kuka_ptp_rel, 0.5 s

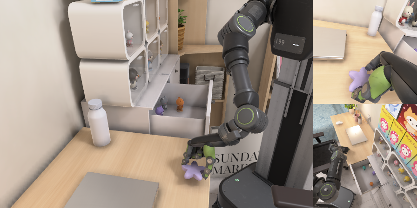R joints 83 -15 47 50 68 73 -14, 574 64 777, 45 15 -88, 27 -96 -3, 40, tips 16 9 113, 17 81 113, 7 50 62, -12 46 56, -25 44 52. Torso joints 775. Camera 916 456 1268, -44 -76 -48, -85 52 -4

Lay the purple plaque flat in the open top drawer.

PTP_REL {A1 0.65, A2 0.22, A3 0.27, A4 0.72, A5 0.18, A6 0.31, A7 0.03}
GRIP(25.9)
